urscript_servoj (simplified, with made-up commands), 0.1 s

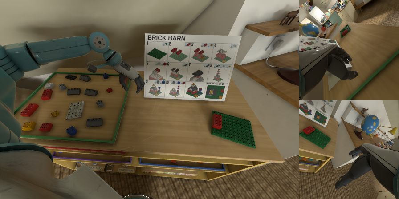R joints 19 82 26 138 77 -88 43, 455 -355 198, 0 0 -100, 100 0 0, 96, tips 15 -12 123, 21 106 124, 4 106 125. L joints 98 77 -82 106 114 -60 -48, 514 316 84, 0 0 -100, -36 93 0, 38, tips 15 -20 124, 21 -73 125, 5 -73 125. Torso joints 111. Base. Head 32 49. Camera 229 41 456, 56 35 -76, 53 -85 0
right: servoj([0.3381, 1.4228, 0.4611, 2.4031, 1.3517, -1.5309, 0.7589])
right: rq_move(0)
right: set_thumb([0.015, -0.012, 0.123])
right: set_index([0.021, 0.106, 0.124])
right: set_middle([0.004, 0.106, 0.125])
left: servoj([1.7130, 1.3453, -1.4330, 1.8490, 1.9813, -1.0556, -0.8402])
left: rq_move(153)
left: set_thumb([0.015, -0.020, 0.124])
left: set_index([0.021, -0.073, 0.125])
left: set_middle([0.005, -0.073, 0.125])
set_torso([0.111])
set_base([0.000, 0.000, 0.0000])
set_head([0.5594, 0.8559])

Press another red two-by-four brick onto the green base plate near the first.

right: servoj([0.3390, 1.4253, 0.4606, 2.4026, 1.3526, -1.5303, 0.7594])
left: servoj([1.6986, 1.3075, -1.3996, 1.5927, 2.0400, -1.1440, -0.9887])
left: rq_move(154)
left: set_index([0.021, -0.074, 0.125])
set_base([0.000, 0.000, 0.0001])
